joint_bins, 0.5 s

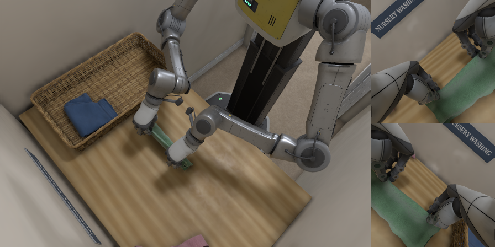R joints 28 15 -52 97 5 -75 48, 595 -1 89, -2 -1 -100, 96 26 -2, 1, tips 17 39 135, 25 56 136, 8 58 137, -11 51 132. L joints 27 39 -59 111 9 -75 70, 574 158 89, -2 0 -100, -100 1 2, 1, tips 17 -39 135, 25 -55 136, 7 -57 137, -11 -51 132. Torso joints 872. Base. Camera 809 440 1089, -31 -34 -89, -80 60 6

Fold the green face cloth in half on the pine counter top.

144 122 128 94 149 137 123 0 128 128 128 128 128 128 128 128 128 128 128 128 139 121 129 99 153 139 116 0 128 128 128 128 128 128 128 128 128 128 128 128 128 128 128 128
